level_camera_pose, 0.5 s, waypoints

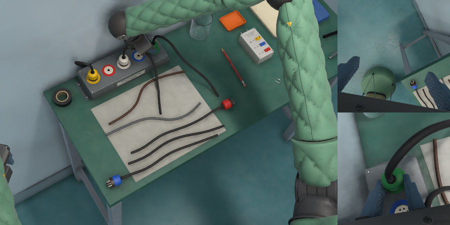R 54 1354 918, 45 86 24, 48 0 -88, 31. L -304 1105 342, 0 100 0, 22 0 98, 110. Camera 1424, 8 89 44, 100 -9 0
R514839479545586524548500412031 L424776336500600500522500598110

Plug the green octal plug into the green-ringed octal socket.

R513838479544587523547500412055
